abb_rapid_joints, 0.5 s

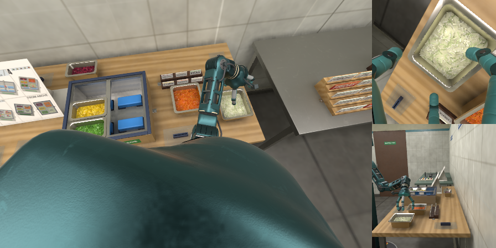R joints -18 29 84 -50 -82 -124, 606 43 139, 22 -22 -95, -67 68 -31, 113, tips 0 -65 153, 56 32 152, -56 32 152. Torso joints 710. Base. Camera 82 29 782, 35 20 -91, 49 -87 0
MoveAbsJ [-18.3,29.2,84.4,-50.0,-82.4,-123.8], vmax, fine, tool0;
g_MoveTo 112.8;
Set_thumb [0.0,-64.9,152.6];
Set_index [56.0,32.3,152.2];
Set_middle [-55.9,32.3,152.5];
Set_torso [710.1];
Set_base [0.0,0.0,0.0];

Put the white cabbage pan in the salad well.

MoveAbsJ [-13.5,28.6,84.4,-50.2,-82.3,-123.2], vmax, fine, tool0;
g_MoveTo 112.6;
Set_thumb [0.0,-65.0,152.6];
Set_index [56.1,32.3,152.1];
Set_middle [-55.7,32.0,152.9];
Set_base [0.1,0.0,0.0];
